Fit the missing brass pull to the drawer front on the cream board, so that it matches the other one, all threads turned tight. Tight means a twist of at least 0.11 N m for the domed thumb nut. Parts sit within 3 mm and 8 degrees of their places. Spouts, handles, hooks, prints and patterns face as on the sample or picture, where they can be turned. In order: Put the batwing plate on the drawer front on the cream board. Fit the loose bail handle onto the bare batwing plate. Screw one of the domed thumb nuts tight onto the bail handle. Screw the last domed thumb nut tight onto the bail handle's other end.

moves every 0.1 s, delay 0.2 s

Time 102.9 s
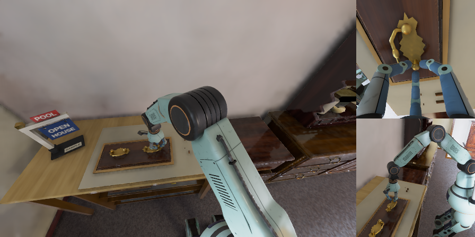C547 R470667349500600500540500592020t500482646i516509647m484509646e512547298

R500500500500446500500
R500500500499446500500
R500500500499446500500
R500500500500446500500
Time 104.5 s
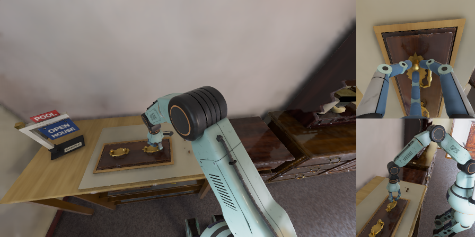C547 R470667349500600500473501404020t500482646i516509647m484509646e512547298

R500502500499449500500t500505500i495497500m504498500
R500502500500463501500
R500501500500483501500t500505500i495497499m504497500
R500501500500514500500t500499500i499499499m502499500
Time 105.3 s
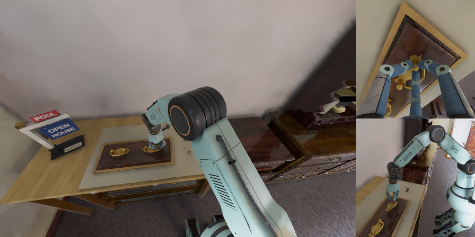C547 R470667349500600500498500400013t500485647i513507647m488507646e512548298

R500501500500555499500
R500500500500556499500
R500500500500556500500
R500500500501555500500
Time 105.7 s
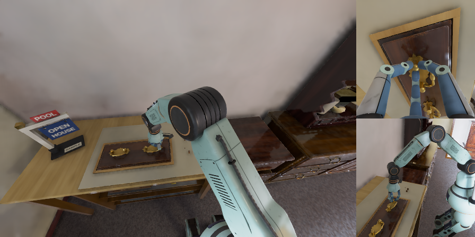C547 R470667349500600500423500436013t500485647i512507647m487508646e512548298

R500500500501556500500
R500500500500556500500
R500500500500556500500
R500501500500556500500
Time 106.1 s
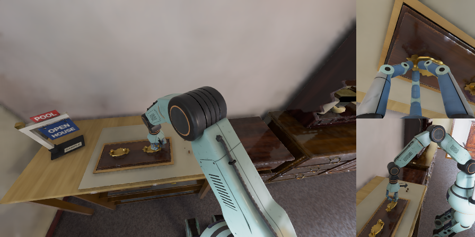C547 R470667349500600500401500514013t500486647i512507647m487508646e512548298

R500500500500556500500
R500500500500555500500
R500500500500556500500
R500500500500556500500
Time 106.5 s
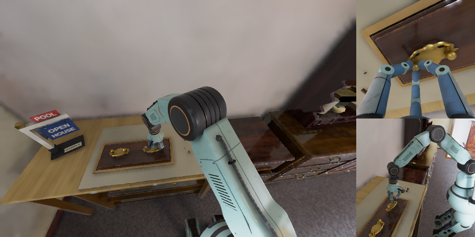C547 R470667349500600500445500584013t500486646i512507647m487508646e512548298

R500500500500556500500
R500500500500555500500
R500500500500555500500
R500500499501556500500
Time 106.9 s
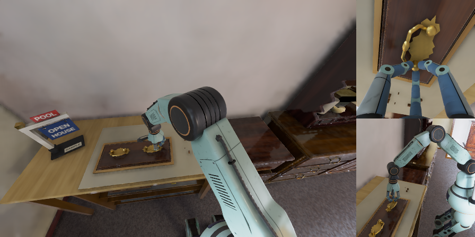C547 R470667349500600500526500597013t500486646i512507647m487508646e512548298

R500500499501556500500
R500500499500556500500
R500500500500556500500
R500500500500556500500i491494495m507494496
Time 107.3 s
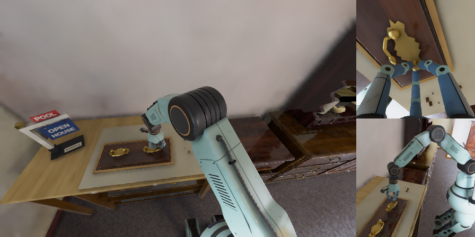C547 R470667349500600501590500545013t500486646i512508647m488508646e512548298

R500500499500555500500
R500500499500555500500
R500500499500551500500
R500500499500532500500
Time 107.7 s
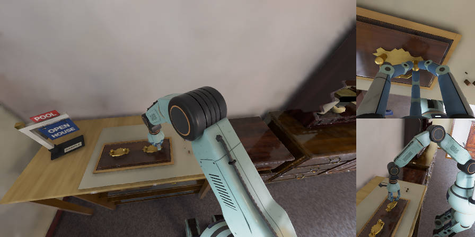C547 R470667349500600500593500463013t500486646i513507647m488508646e512548298

R500500500500512499500
hold
hold
R500499499500495501500t500505498i493496497m505496497
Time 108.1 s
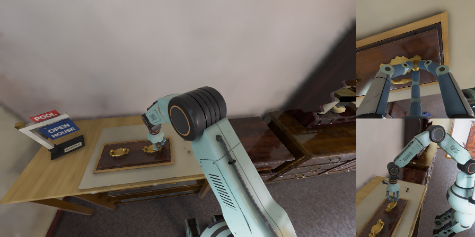C547 R470667349501600500578500437013t500486647i512507647m488507646e511548298

R500498499500489501500t500502499i498499499m502499499
R500498499500472500500t500499500i501500500m499501500
R499498500500455500500t500497500i503502500m497502500
R500499500499448500500
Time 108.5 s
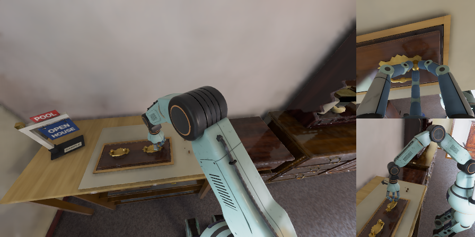C547 R470667349500600501590500456015t500484647i514507647m487508646e512547298

R500500500499446500500
R500500500500446500500i501501500
R500500500500446500500
R500500500500446500500
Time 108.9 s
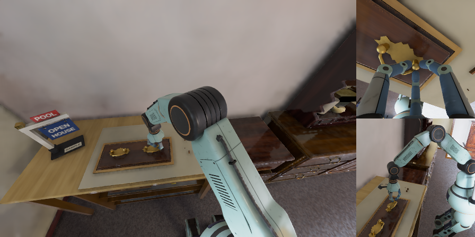C547 R470667349500600500594500534020t500482647i516509647m485509646e512547298

R500500500500446500500
R500500500500445500500
R500500500499446500500
R500500500499446500500
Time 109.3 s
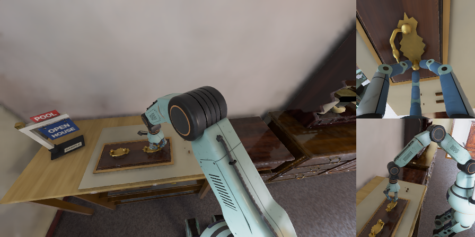C547 R470667349500600501548499587020t500482647i516509647m485509646e512547298

R500500500500446500500
R500500500500446500500
R500500500499447500500
R500500500499446500500
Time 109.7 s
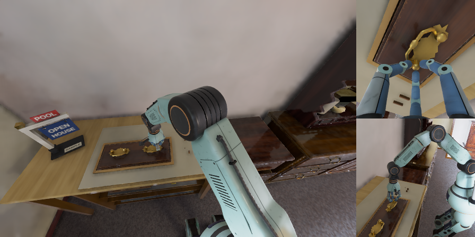C547 R470667349500600501469500595020t500482647i516509647m485509646e512547298

R500500500500445500500
R500500500500446501500
R500500500500446500500
R500500500500446500500
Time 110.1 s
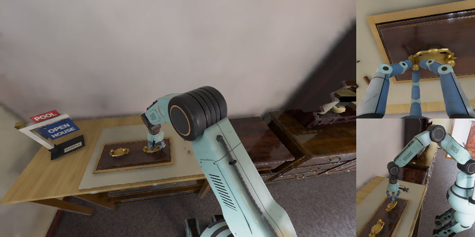C547 R470667349500600500409500542020t500482647i516509647m485509646e512547298

R500500500499446500500
R500500500500446500500
R500500500500446500500
R500500500500446500500
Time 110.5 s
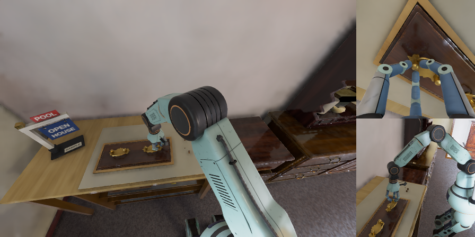C547 R470667349500600500412500453020t500482647i516509647m485509646e512547298

R500500500500445500500
R500500500500446500500
R500500500500446500500
R500501500500446500500
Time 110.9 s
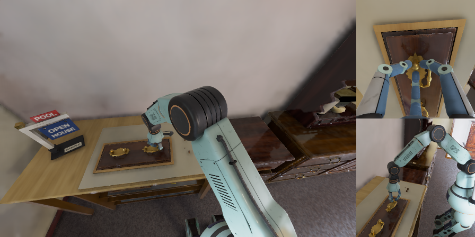C547 R470667349500600500475500403020t500482647i516509647m485509646e512547298

R500501500500449500500t500506500i495497500m503498501
R500502500500462500500
R500502500500483500500t500506499i494497499m504497500
R500501500500514500500t500500499i499499499m505497499
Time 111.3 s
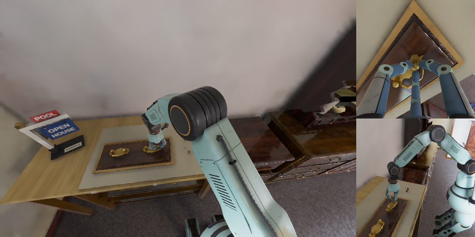C547 R470667349500600501544500410015t500485647i513508648m486508647e512547298

R500501499500542500500t500505498i494496497m505497498
R500502499500554500500t500508496i490494494m508495495
R500501500500556500500t500509496
R500501500500557500500
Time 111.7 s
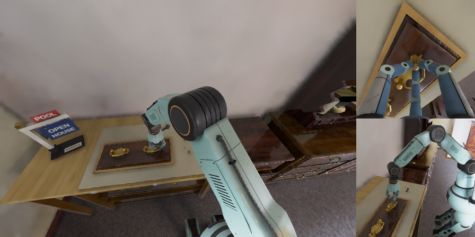C547 R470667349500600501499501400013t500485647i513507647m488507647e512548298

R500501500500556500500
R500501500500555500500i491494496
R500501500500556500500
R500501499500557500500
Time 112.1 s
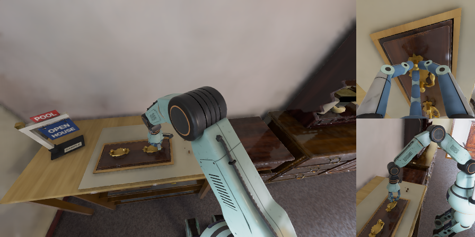C547 R470667349500600501424501434012t500486647i512507647m488507646e512548298

R500501499500556500500
R500501500500556500500
R500501500500555500500
R500501500500555500500
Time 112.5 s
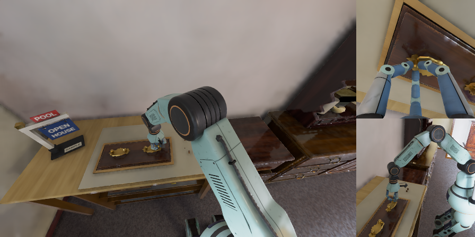C547 R470667349500600501401500514012t500486647i512507647m487507647e512548298

R500501500500556500500
R500501500500556500500
R500501500500556500500
R500501500500556500500i492493495m508495496
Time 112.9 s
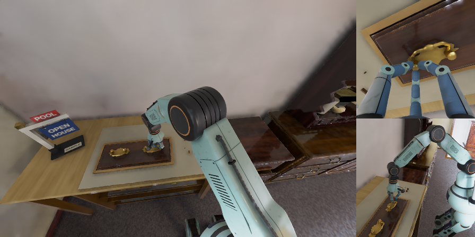C547 R470667349500600500444500583012t500486647i512508647m487507647e511548298

R500501500500556500500
R500501499500555500500
R500501499501556500500
R500501500501556500500
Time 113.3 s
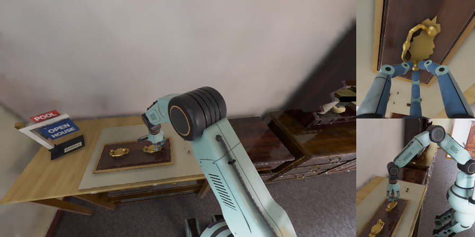C547 R470667349500600500515500599012t500486647i512507647m488507647e512548298

R500500500500556500500
R500501500500556500500
R500501500500555500500
R500500500500556500500
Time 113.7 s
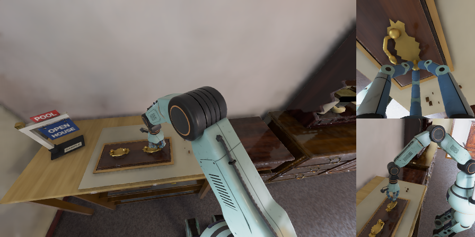C547 R470667349500600500589500545012t500486647i513507647m488508646e512548298

R500501500500556500500
R500501500500556500500i490495495m506494496
R500501500500552499500
R500501500500532499500i489497495m505492496
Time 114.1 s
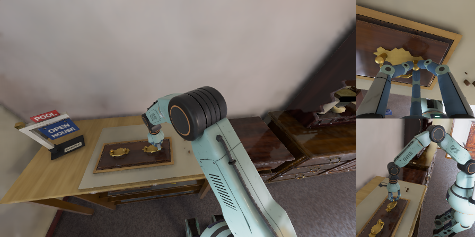C547 R470667349500600500596500473012t500486647i514505647m489509646e512548298

R500501500500511500500
hold
Ri488498495m503492497
R500501500500499500500t500506498i491498496m503494498
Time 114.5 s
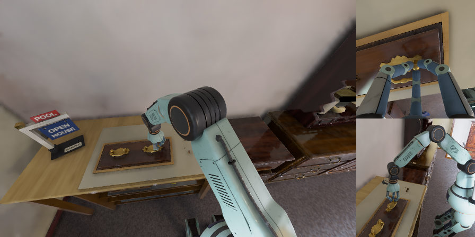C547 R470667349500600500579500438012t500486647i514505647m490508646e512548298

R501500500500496500500t500502499i497500499m501498499
R501499500500490500500t500499500i501500500m499501500
R501499501500473500500t500497500i503502500m497502500
R501498501500458500500t500496500i504502500m496502500
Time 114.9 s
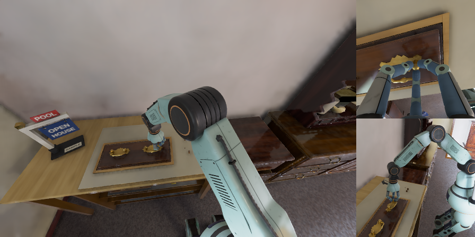C547 R470667349500600500581500442013t500485647i515505647m489508646e512548298

R500499500500453500500i503502500
R500500500500455500500i502502500
R500500500500456500500i500502499m499500500
R500500500500457500500i499502499m499499500
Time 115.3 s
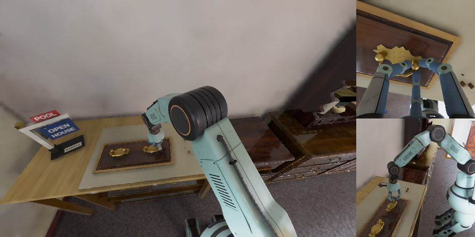C547 R470667349500600500600500506022t500481647i518507647m485510646e512547298

R500500500499456500500
R500500500499456500500i499501500
R500500500500457500500
R500500500500459500500
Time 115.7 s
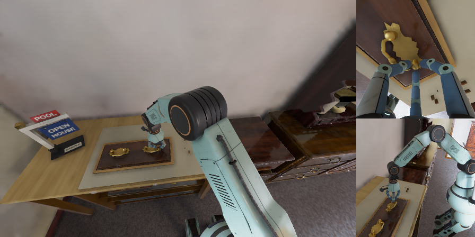C547 R470667349500600500575500566022t500481647i517509646m484509646e512547298

R500501500500469500500
R500503500500481500500m499500500
R500505500500491500500
R500504500t500506499i496498500m503498500
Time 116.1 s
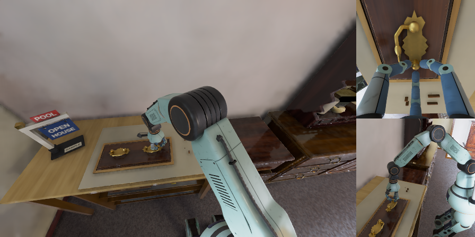C547 R470667349500600501539499592022t500481647i517509646m484509646e512547298

hold
R500501500500502500500t500505500i496498500
R500501500500504500500t500499500i498499500m504498500
R500501500500505500500t500501499m500501500
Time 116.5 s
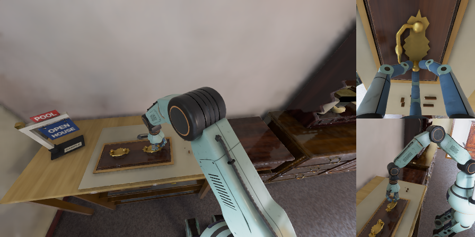C547 R470668349500600501535499594016t500485647i514508647m486508646e511548298

R500500500500508500500t500509496i490494495m509495495
R500500500500512500500t500518491i480489487m518489488
R500500500500515500500t500522487i474485481m524485482
R500500500500516500500t500521488m523485483
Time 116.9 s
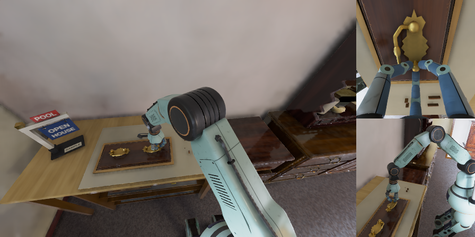C547 R470668349500600500547499588012t500487646i513507646m488507646e511548298

R500500501500516500500i474487482
R500499501500516500500
R500499501500516500500m521485485
R500499501500516500500
